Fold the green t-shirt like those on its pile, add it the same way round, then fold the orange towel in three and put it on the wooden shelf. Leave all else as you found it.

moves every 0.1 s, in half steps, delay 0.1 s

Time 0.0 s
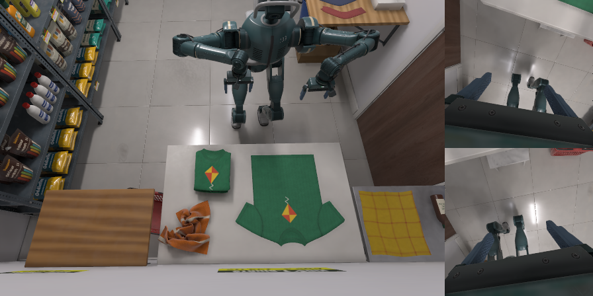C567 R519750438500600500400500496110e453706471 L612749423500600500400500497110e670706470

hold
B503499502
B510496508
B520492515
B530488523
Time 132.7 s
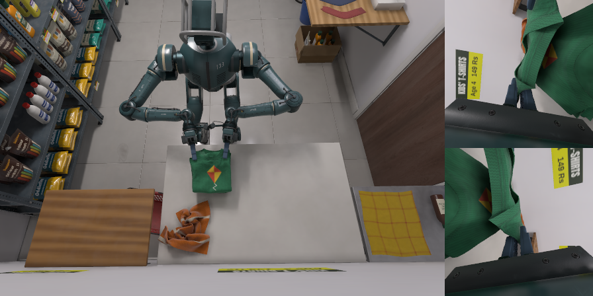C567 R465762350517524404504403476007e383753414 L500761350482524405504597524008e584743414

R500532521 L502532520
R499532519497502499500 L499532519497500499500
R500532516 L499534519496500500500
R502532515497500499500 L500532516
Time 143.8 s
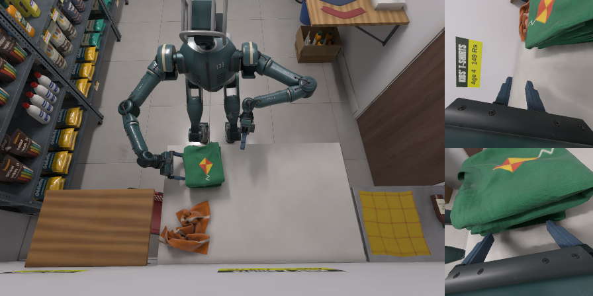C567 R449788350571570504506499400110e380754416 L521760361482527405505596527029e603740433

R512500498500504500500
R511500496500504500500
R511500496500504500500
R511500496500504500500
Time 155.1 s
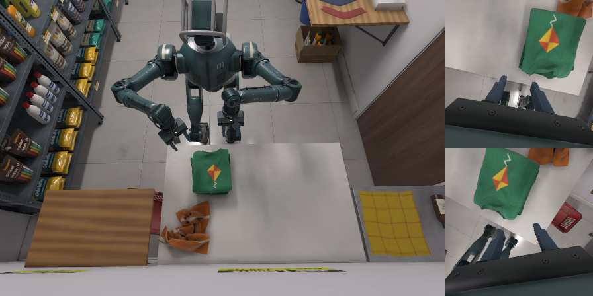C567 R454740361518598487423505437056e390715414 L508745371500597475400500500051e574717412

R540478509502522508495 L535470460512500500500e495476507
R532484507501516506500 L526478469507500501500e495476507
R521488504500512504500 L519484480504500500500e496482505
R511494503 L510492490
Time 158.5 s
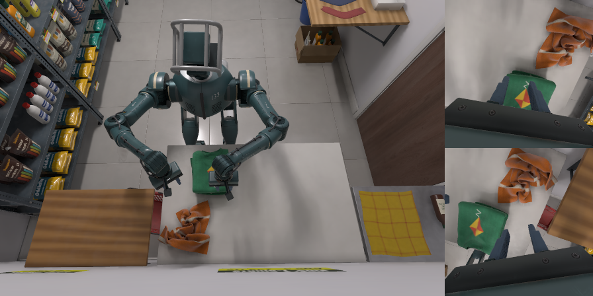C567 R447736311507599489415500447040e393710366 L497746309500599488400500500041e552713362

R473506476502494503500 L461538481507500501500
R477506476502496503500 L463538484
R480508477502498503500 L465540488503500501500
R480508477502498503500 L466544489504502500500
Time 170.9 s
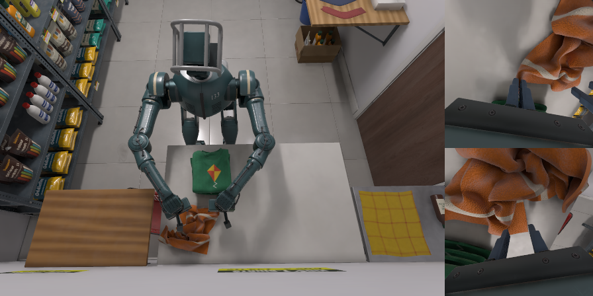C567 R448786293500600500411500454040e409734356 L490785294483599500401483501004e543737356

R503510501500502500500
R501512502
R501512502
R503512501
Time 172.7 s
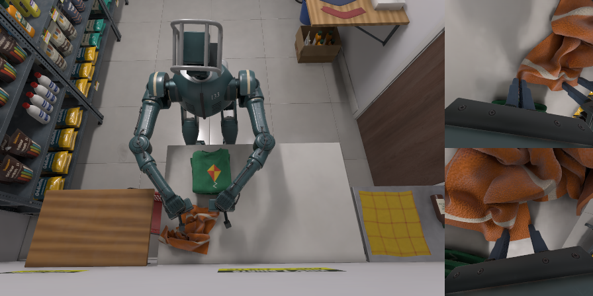C567 R449793294500600500411500455039e408737356 L490785294483599499401483501004e543737356

R500508500
hold
hold
R500508500500500500497
hold
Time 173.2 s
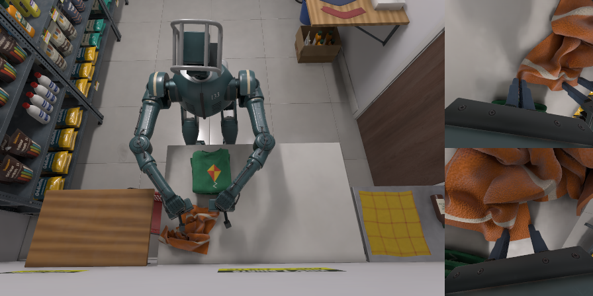C567 R449793294500600500411500455039e409737356 L490785294483599499401483501004e543737356

hold
R497506499501500502497
R497508499
R497508499501500502497
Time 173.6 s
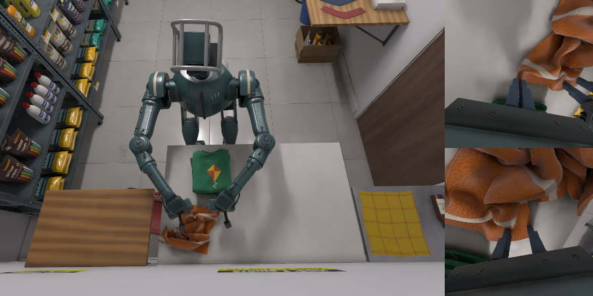C567 R450793294501600500411501455034e408737356 L490785294483599499401483501004e543737356

hold
R497508499499502503497
hold
R497508499501500502497
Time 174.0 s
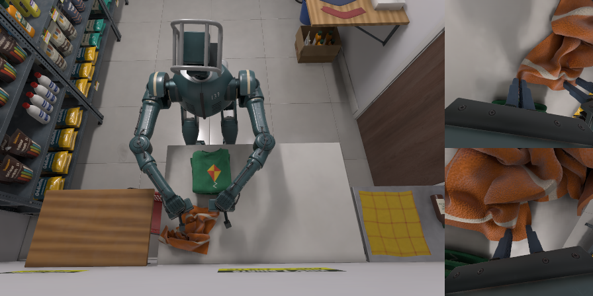C567 R450793294500600500411500455029e409737356 L490785294483599499401483501004e543737356

hold
R498508501501500502497
hold
R497508499501500502497
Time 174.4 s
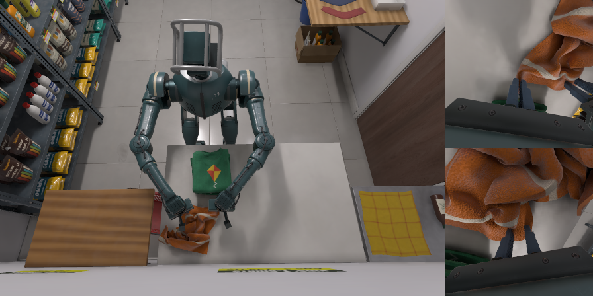C567 R450793294500600500411500455023e409737356 L490785294483599499401483501004e543737356

hold
R497510499500500500497
hold
R497508499501500502497
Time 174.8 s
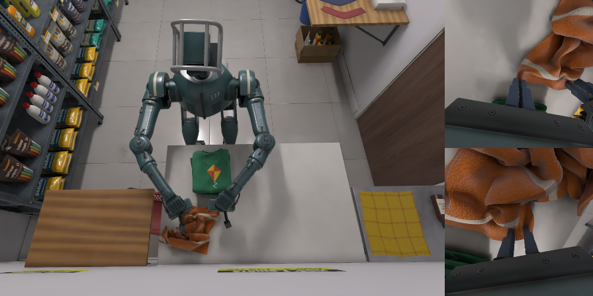C567 R450793293501600500411501455018e409737356 L490785294483599499401483501004e543737356

hold
R497508499501500502497
hold
R498508501501500502497
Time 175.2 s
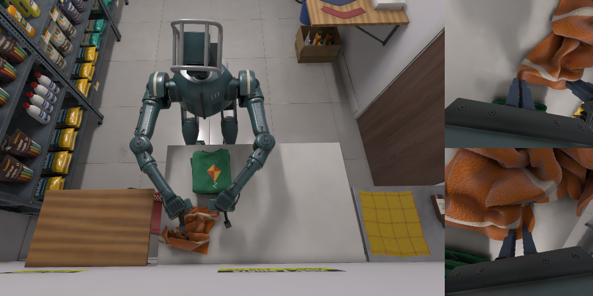C567 R450793293501600500411501455014e409737356 L490785294483599499401483501004e543737356

hold
R498510501
hold
R498508501
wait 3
R498508501500500500497
hold
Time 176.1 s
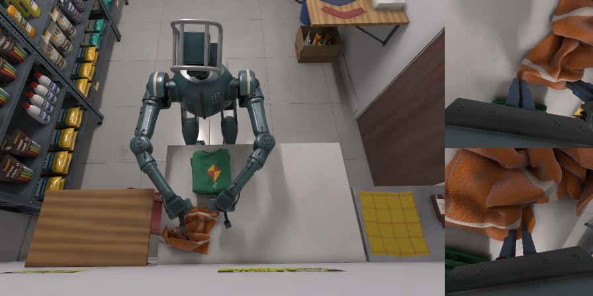C567 R450793293500600500411500455013e409737356 L490785294483599499401483501004e543737356

hold
hold
R498510501
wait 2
R498510501501502502496 L500502500500500500504
hold
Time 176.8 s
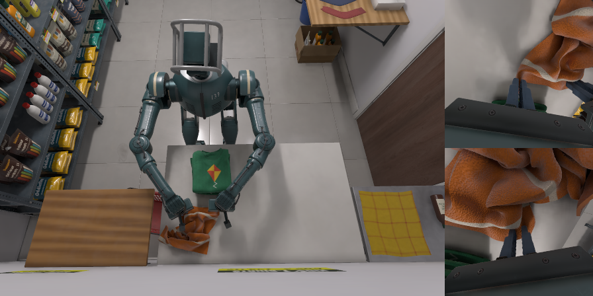C567 R450793293501600500411500455012e408737356 L490785294483599499401483501004e543737356

hold
R498508501501500502497 L501500497
R498504501503504501500
R500496500502510499497 L501496497
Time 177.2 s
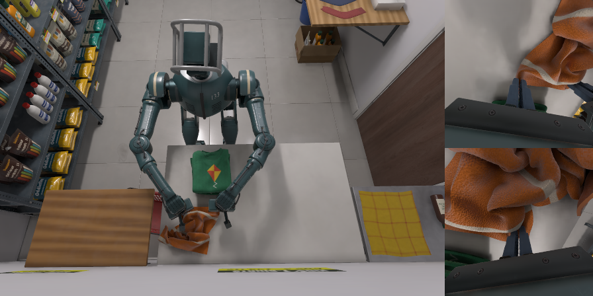C567 R450793293500600500410500456005e409737356 L491785294483599499401483500004e543737356

R502486499501516497500 L502492496501500497500
R502474499501522497500 L502486496501500495500
R503462501501526497500 L505482497501500493500
R506454499501530497500 L507476496499500494500
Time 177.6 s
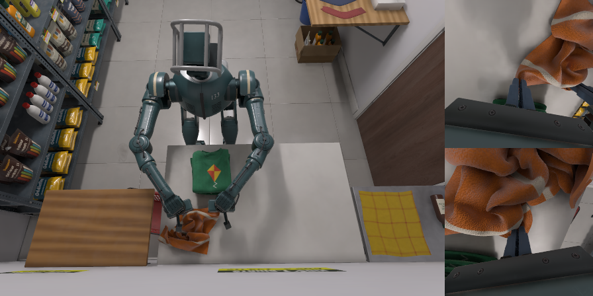C567 R450789293502600501405502469003e409736356 L491783294486599500401486500004e542736355

R506452499502532496504 L509470495499502494500
R506452499502532496500 L509468495501502493500
R506450499500530496500 L508466498501500493500
R506450499498526497500 L509462500499500494500
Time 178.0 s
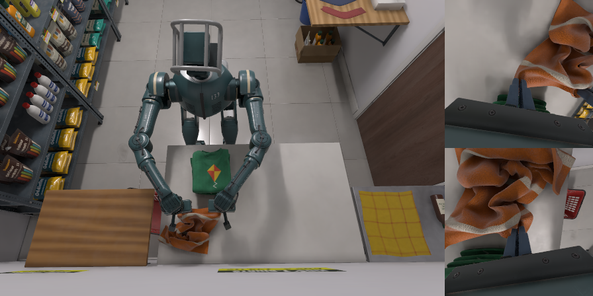C567 R451778293505600501400505492003e410732356 L493776293491600500400491501004e539732355

R506446499497514499500 L509458500496500498500e502468503
R509444500496504500500 L511452499495500499500
R509440500493502499500e504462507 L513444499493500499500
R509440500493500499500 L514440501493500499500
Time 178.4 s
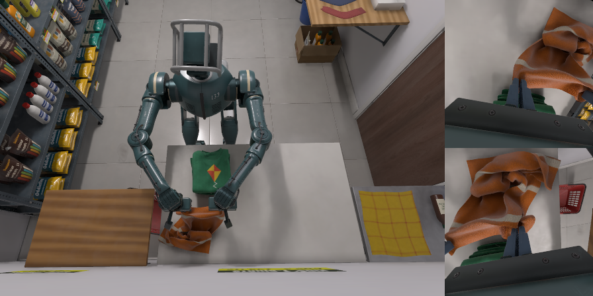C567 R453766293506600497400506501003e411726357 L495766293493600497400493502004e538726356

R506444499494500501500 L514440501
R506452499494500501500 L511446499496498500500
R504462500 L506458499496498500500
R503472501 L507470501497500499500
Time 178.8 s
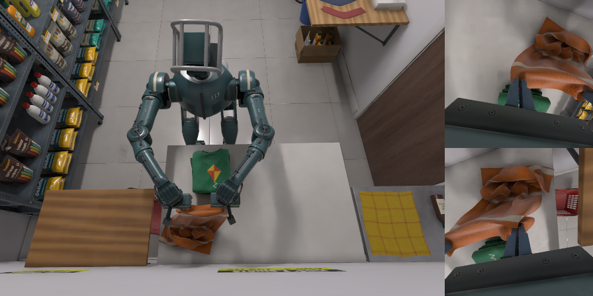C567 R455754293506599492400507500003e413719359 L497753293492599493400492501004e540720358

R502486499498500501500 L504484500
hold
hold
hold
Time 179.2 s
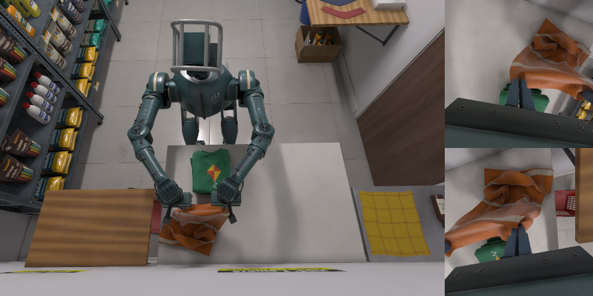C567 R455752293506599492400506500003e414717359 L498750293492599492400493502004e540718358

hold
hold
hold
hold
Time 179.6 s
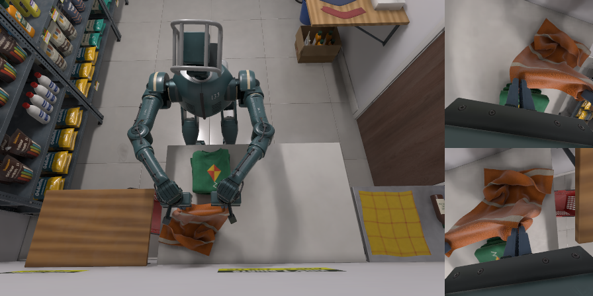C567 R455752293506599492400506500003e414717359 L498751293492599492400493502004e540718358

R498496501 L503498501
R498488501e500486500 L503490501e504486500
R500478500e500474500 L500478500e503474501
R500468500e500466500 L500466500e502466499
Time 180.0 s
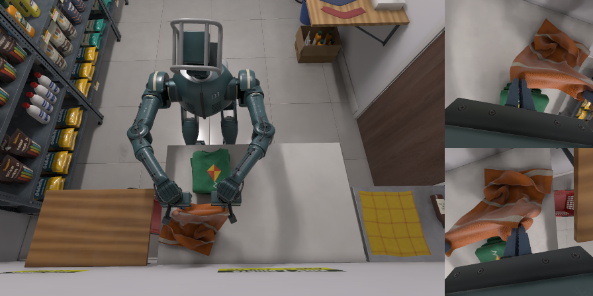C567 R455750293506599492400506500003e414716359 L498749293492599492400493502004e540717358

R500460500e502460499 L500458500e500460500
R500450500e504454500 L502450499e498454501
R498442501e508450502 L502442499e497448502
R498448501e504452502 L500450500e498452501
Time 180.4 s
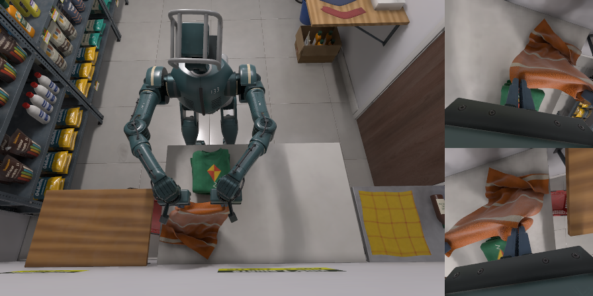C567 R455740293506599492400506500003e414707359 L498739293492599492400492502004e540708358

R500458500e500458500 L500460500e503458501
R499458498e500456500 L502458499e503458501
R497456499e500456500 L502456499e503456501
R498456501e500456500 L500456500e503456501
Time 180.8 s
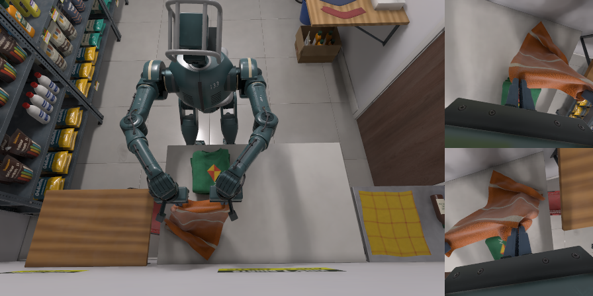C567 R455729293506599492400506500003e415697359 L498728293492599492400492502004e539698358

R500460500e500458500 L500458500e503458501
R500456500e503454501 L502456499e501456502
R500456500e503456501 L502456499e501458502
R498458501e500458500 L500458500e503458501
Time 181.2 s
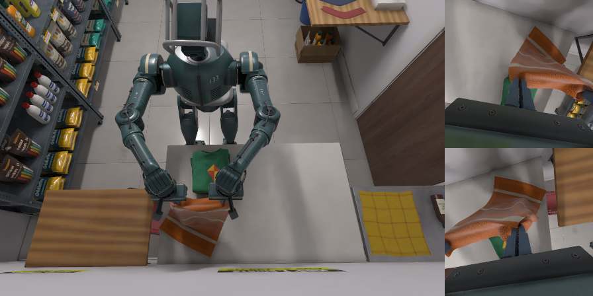C567 R455720293506599492400506500003e415687359 L498719292492599492400492502004e539688359

R498458501e500458500 L500460500e503458501
R499458498e500458500 L502458499e503458501
R500456500e503456501 L500456500e503456501
R498458501e500456500 L501456502e503458501
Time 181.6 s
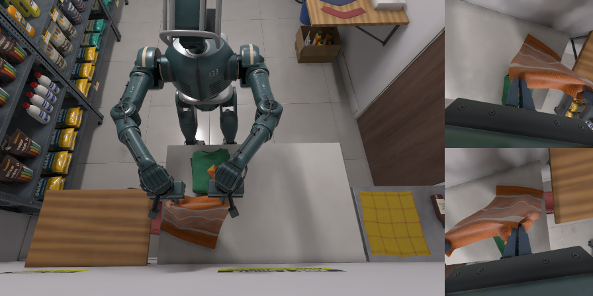C567 R455710293506599492400506500003e415678359 L498709293492599492400492502004e539678359

R498462501e500460500 L500460500e503460501
R499468498e497464499 L502468499e506464499
R499478498e495472499 L502480499e506472499
R498490501 L502492499
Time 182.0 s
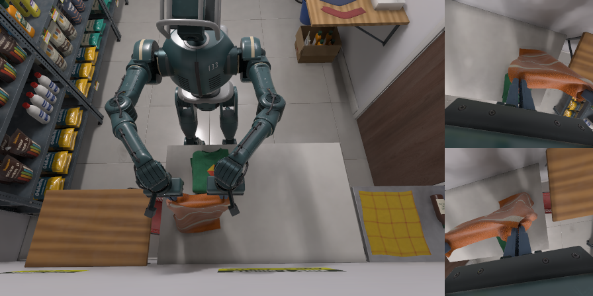C567 R455702293506599492400506500003e415669359 L498701293492599492400492502004e540669358

R498498501 L500498500
hold
hold
hold
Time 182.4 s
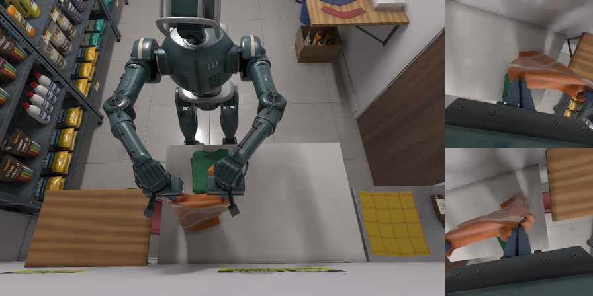C567 R455702293506599492400506500003e414667359 L498701293492599492400492502004e540668358

hold
hold
hold
hold
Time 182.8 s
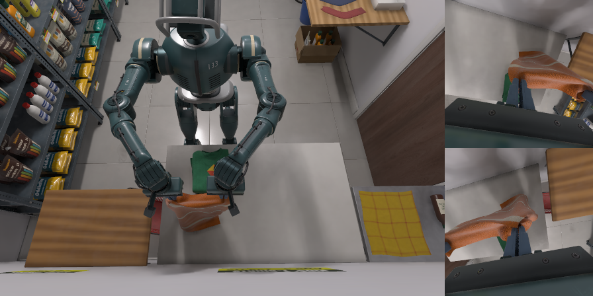C567 R455702293506599492400506500003e414667359 L498701293492599492400493502004e540668358

hold
hold
hold
hold
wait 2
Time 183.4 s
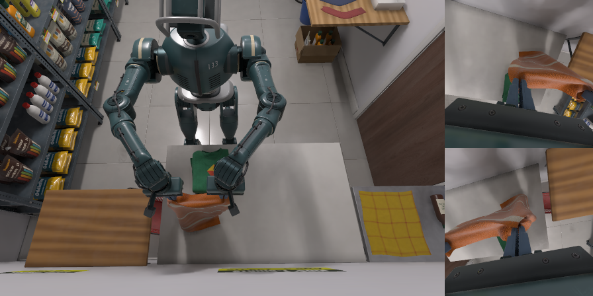C567 R455702293506599492400506500003e414667359 L498701293492599492400493502004e540668358

hold
hold
hold
R502492499 L503492501497500499500
